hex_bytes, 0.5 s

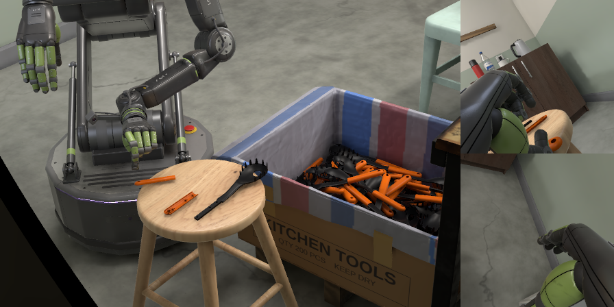R -404 610 1333, -1 100 0, 8 0 -100, 96, tips 15 -12 123, 21 106 124, 4 106 125, -13 107 122, -28 104 102. L -279 884 1386, 13 65 -75, -19 76 62, 19, tips 16 -22 106, 17 -70 107, 6 -44 73, -10 -40 66, -22 -39 59. Camera 1379, -4 53 85, 100 7 0

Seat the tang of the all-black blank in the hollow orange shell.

8008008008008008000008008008008008008008008008008008008008008008005966A885C4AB654663CD880C7EB7FA80080A7F98008007FD7FF8007FF80C8007F7
